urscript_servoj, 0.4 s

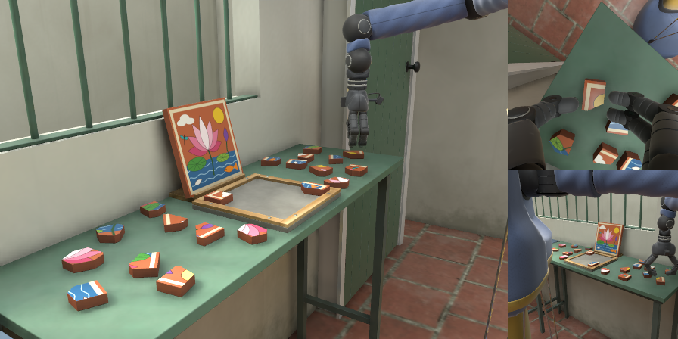R joints 97 111 -110 125 -79 -10 20, 317 -688 844, 1 0 -100, 12 99 1, 44, tips 0 -34 159, 15 33 160, -15 33 160. Torso joints 714. Base. Camera 753 712 1189, -7 -96 -28, -100 8 -2
servoj([1.6866, 1.9354, -1.9243, 2.1755, -1.3818, -0.1769, 0.3545])
rq_move(181)
set_thumb([0.000, -0.034, 0.159])
set_index([0.015, 0.033, 0.160])
set_middle([-0.015, 0.033, 0.160])
set_torso([0.714])
set_base([0.000, 0.000, 0.0000])

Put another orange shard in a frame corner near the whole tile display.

servoj([1.6661, 1.9356, -1.9103, 2.1775, -1.3719, -0.1810, 0.3528])
set_thumb([0.000, -0.033, 0.159])
set_index([0.015, 0.032, 0.160])
set_middle([-0.015, 0.032, 0.160])
set_torso([0.712])
set_base([0.000, 0.000, -0.0001])
